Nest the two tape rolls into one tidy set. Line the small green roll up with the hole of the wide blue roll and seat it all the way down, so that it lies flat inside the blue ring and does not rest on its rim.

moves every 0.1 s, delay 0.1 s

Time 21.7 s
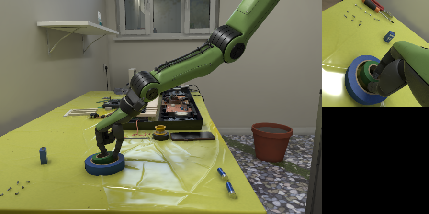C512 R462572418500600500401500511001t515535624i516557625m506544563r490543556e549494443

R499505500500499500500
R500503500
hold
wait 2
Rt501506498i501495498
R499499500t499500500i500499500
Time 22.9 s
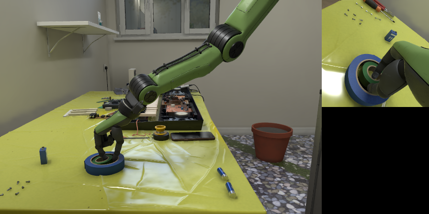C512 R461572418500600500401500511008t515530624i516561626m506544563r490543556e548493441

Rm500499504r500498506
Rm500500507r500498506
Rr500499505
R499499500m500500505
R495499501500501500500
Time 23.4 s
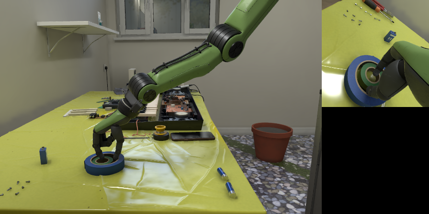C512 R460572418500600500401500511014t515526624i515567626m507543572r490540565e548493441

R490499502r500500501
R487501503500501500500
R487501503
R489500502
R491499502
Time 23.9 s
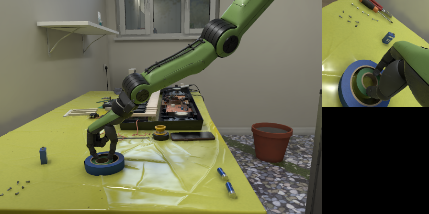C512 R455572419500600500401500513014t515526624i515567626m507543574r490540566e541488435

R494499502
R496499502
R500494501500502500500
R504487500500503500500
R508478499500505500500
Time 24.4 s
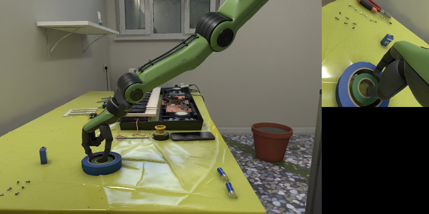C512 R453570420500600500401500515014t515526624i515567625m507543574r490540566e541488436

R512469498500507500500
R518465496500507500500
R521465495500507500500
R520472495500506500500
R517481496
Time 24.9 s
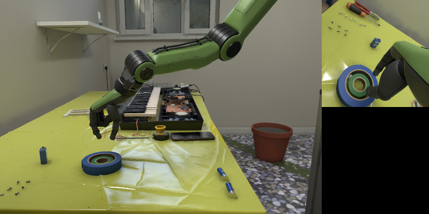C512 R461553419499600500404500527014t515526624i515567625m507543574r490540566e550493450

R509490497
R502497498500501499500
hold
R500501499
hold
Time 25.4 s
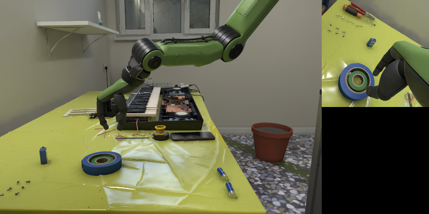C512 R465550418500600500404500529014t515526624i515567625m507543574r490540566e551494451

hold
hold
hold
hold
hold
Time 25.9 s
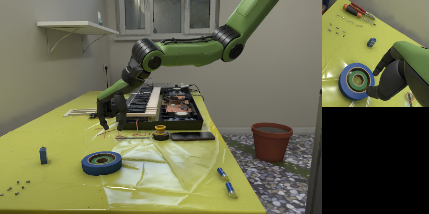C512 R465550418500600500404500529014t515526624i515567625m507543574r490540566e551494451

hold
hold
hold
hold
hold
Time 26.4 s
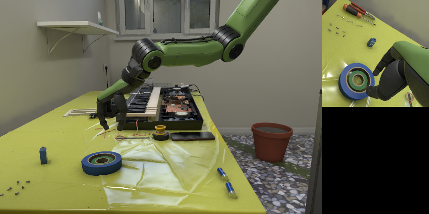C512 R465550418500600500404500529014t515526624i515567625m507543574r490540566e551494451

done
